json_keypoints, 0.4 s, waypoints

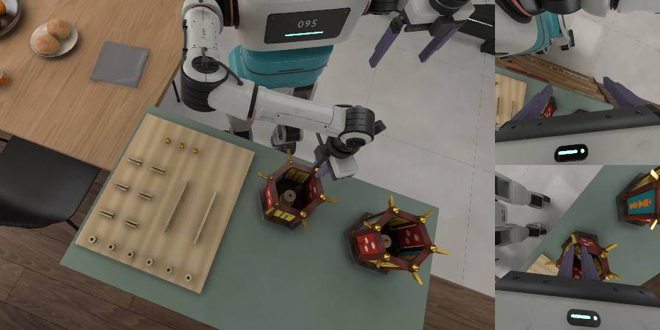R 464 10 1033, 0 0 -100, 100 10 0, 17. L 241 236 1183, 0 0 -100, 0 100 0, 128. Base. Camera 674 -260 1772, -32 10 -94, 16 99 5
{"right": {"points": [464.2, 9.3, 1152.9, 445.7, 7.9, 1032.9, 482.2, 11.5, 1032.9]}, "left": {"points": [241.5, 236.2, 1302.8, 241.5, 310.2, 1182.8, 241.5, 162.2, 1182.8]}, "base": [0.0, 0.0, 0.000]}

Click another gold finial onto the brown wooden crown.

{"right": {"points": [461.9, 11.0, 1140.8, 451.7, 10.4, 1020.9, 471.6, 12.4, 1020.8]}, "left": {"points": [241.5, 236.2, 1302.9, 241.5, 310.2, 1182.9, 241.5, 162.2, 1182.8]}, "base": [-0.4, 0.0, 0.000]}
